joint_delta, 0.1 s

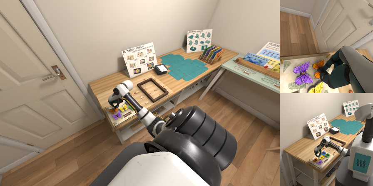R joints 13 15 101 39 -86 -30, 475 -228 102, -7 6 -100, 78 63 -2, 1, tips 15 35 124, 16 58 125, 7 45 62, -10 43 55, -22 42 51. Torso joints 439. Base. Head -46 49. Camera 46 -60 739, 46 -47 -75, -72 -70 0

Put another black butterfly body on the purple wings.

R499493490545456376499t501508498i501492497m500500500r500499500l500500500 B500500500
